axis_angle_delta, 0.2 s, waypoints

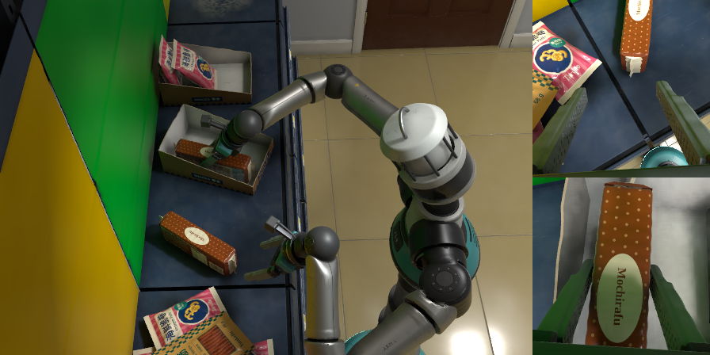R 546 -315 1246, 54 -19 -82, -34 -94 0, 56. L 405 62 1353, 58 -27 -77, -42 -91 0, 75. Camera 358 757 2643, 2 -58 -81, -100 2 -3

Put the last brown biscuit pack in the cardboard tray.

right position: -0.3 0.2 1.7; rotation: 0.61 -0.71 0.35 0.1; gripper: 6.4
left position: 0.0 1.3 0.0
